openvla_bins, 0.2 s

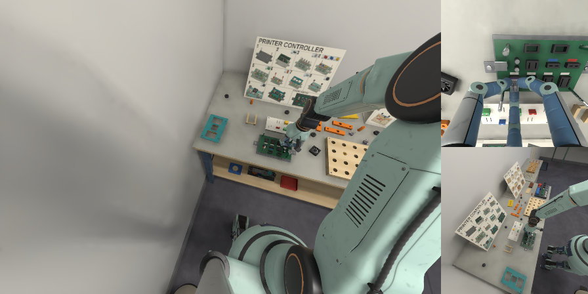R 326 -20 720, -1 43 90, -70 -64 30, 9, tips 0 -13 145, 12 7 146, -10 5 145. Base. Camera 670, 0 -45 -89

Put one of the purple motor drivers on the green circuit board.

128 129 128 128 128 128 0 128 129 128 126 129 127 131 127 125 128 128 128
